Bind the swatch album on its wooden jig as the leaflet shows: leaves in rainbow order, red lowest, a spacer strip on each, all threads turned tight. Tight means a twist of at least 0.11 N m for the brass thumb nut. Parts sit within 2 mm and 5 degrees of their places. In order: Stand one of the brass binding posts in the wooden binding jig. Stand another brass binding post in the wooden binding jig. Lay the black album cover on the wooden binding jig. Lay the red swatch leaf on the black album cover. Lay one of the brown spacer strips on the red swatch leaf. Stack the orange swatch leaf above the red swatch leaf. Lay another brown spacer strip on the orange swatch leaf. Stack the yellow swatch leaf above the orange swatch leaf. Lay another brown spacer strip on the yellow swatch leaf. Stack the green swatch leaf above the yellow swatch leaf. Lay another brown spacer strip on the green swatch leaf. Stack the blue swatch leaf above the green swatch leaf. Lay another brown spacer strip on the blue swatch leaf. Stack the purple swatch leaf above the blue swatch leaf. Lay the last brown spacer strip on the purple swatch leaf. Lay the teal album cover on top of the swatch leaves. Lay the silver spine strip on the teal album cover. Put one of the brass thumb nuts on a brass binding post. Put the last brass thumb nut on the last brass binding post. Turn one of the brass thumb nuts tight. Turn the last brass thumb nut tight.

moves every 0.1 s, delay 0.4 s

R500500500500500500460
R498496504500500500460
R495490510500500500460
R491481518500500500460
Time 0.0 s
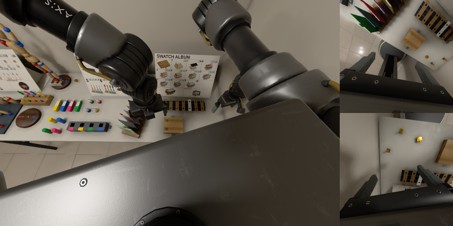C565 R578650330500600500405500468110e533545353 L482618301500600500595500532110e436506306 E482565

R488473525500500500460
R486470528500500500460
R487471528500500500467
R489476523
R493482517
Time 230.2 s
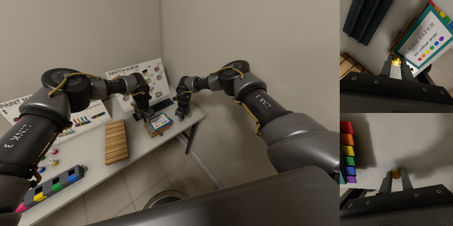C549 R522663380501600500559500581024e562560348 L464649362500600500581500441024e428553319 E488549

L500500500500557500500e500499500
L500501500500556500500e500501500
L500501499500557500500e499502500
L500500499500556500500e498502500
L500501499500557500500e499500500
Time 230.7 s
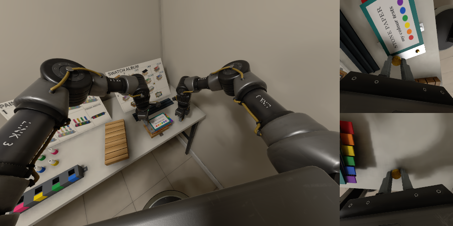C549 R522663380501600500559500581024e561560348 L464648362499600500489500401024e431547319 E488549

L500501500499557500500e502500500
L500501499499557500500e502502500
L500501499500557500500e500501500
L500501499500556500500e501498500
L500501499500557500500e499502500
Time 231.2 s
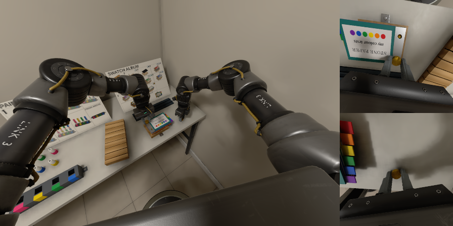C549 R522663380501600500559500581024e562560348 L464648362500600500408500460024e431547319 E488549

L500501499499557500500e501504500
L500501500499557500500e501503500
L500501499499557500500e501500500
L500501499500557500500e500499500
L500501499500557500500e500499500
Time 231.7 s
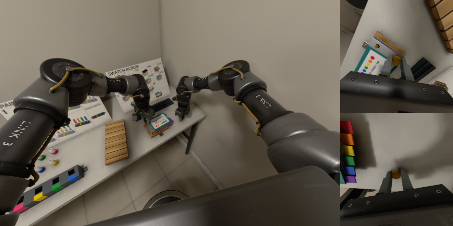C549 R522663380501600500559500581024e561560348 L464649362500600501419499559024e431547319 E488549

L500501500499557500500e499501501
L500501500499553500500
L500501500500533500500
L500501499500513500500
hold
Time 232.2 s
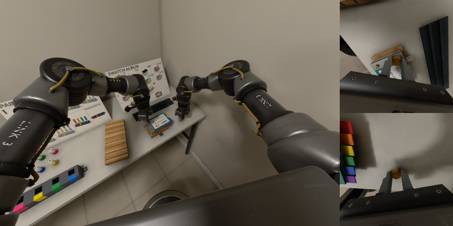C549 R522663380501600500559500581024e562560348 L464649362500600501511500599024e431547319 E488549

hold
hold
hold
L500501500500497500510
L500501500500491500500
L500500500500472500500
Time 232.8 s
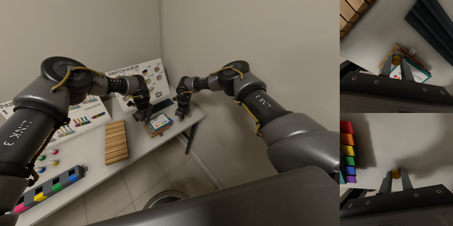C549 R522664380501600500559500581024e561560348 L464649362500600500549500587024e432546319 E488549

L500499500500453500500
L500500500500445500500
L499500500500444500500
L499500500500443500500
L500500500500443500500
L500500500500444500500
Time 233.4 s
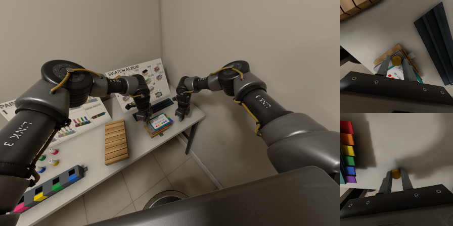C549 R522664380501600500559500581024e561560348 L464649362500600500513500599034e430549319 E488549

L500500500500443500500e498508500
L500500500500444500500e499502499
L500499500500443500500e500499501
L500500499500443500500e499499500
L500500499500443500500e499500500
